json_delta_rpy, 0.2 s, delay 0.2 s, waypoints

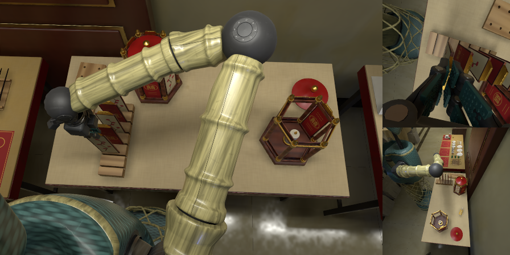R 408 137 323, 1 1 -100, 99 11 1, 4. Base. Camera 156 -255 1252, 33 8 -94, 19 -98 -1

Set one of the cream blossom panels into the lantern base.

{"arm": {"position": {"x": 4.1, "y": -19.5, "z": 112.8}, "rotation": {"roll": -0.1, "pitch": 0.1, "yaw": 0.0}, "grip": 0.00}, "base": {"forward": 0.1, "left": 0.0, "turn_left": 0.0}}
